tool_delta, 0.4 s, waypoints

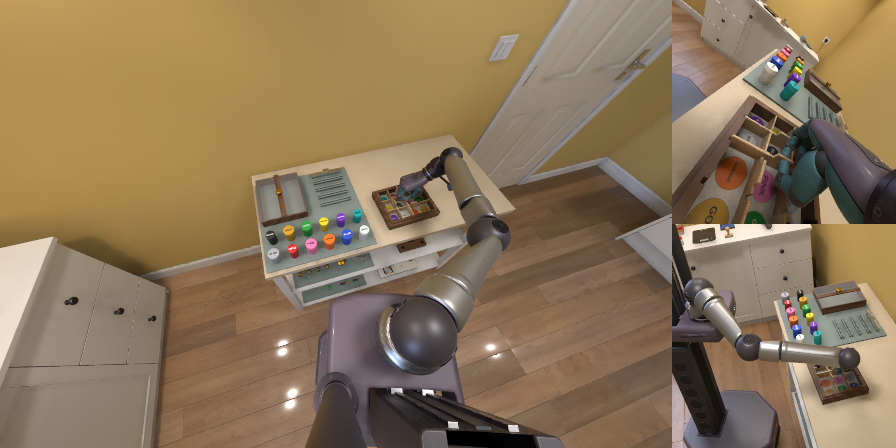R 289 770 583, -11 99 -2, -97 -11 -22, 0, tips 17 37 107, 19 52 108, 7 45 62, -10 43 56, -22 42 51. Base. Camera 812, 0 86 51, 100 0 0

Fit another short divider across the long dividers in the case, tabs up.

R501500509500500500501t500499500i500501500m500500500r500500500l500500500 B500500500
